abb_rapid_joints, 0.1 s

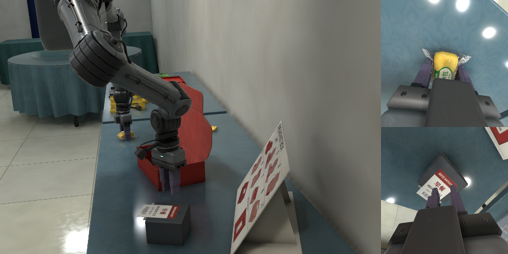R joints 29 69 -73 117 -56 -35 83, 262 -330 931, 1 1 -100, 64 -77 0, 26. L joints 27 75 -117 75 0 1 -62, 85 604 793, 0 0 -100, -36 93 0, 50. Torso joints 630. Base. Camera 222 -1498 1479, 9 95 -30, 99 -10 -4
T_ROB_R: MoveAbsJ [28.5,69.4,-73.5,116.8,-56.2,-34.8,83.3], vmax, fine, tool0;
T_ROB_R: g_MoveTo 26.2;
T_ROB_L: MoveAbsJ [26.6,74.7,-117.3,75.2,0.0,1.2,-61.9], vmax, fine, tool0;
T_ROB_L: g_MoveTo 50.4;
Set_torso [629.6];
Set_base [0.0,0.0,0.0];

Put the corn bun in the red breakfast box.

T_ROB_L: MoveAbsJ [27.2,76.1,-117.2,76.8,-0.6,0.8,-62.5], vmax, fine, tool0;
T_ROB_L: g_MoveTo 48.5;
Set_base [-0.1,0.0,0.0];
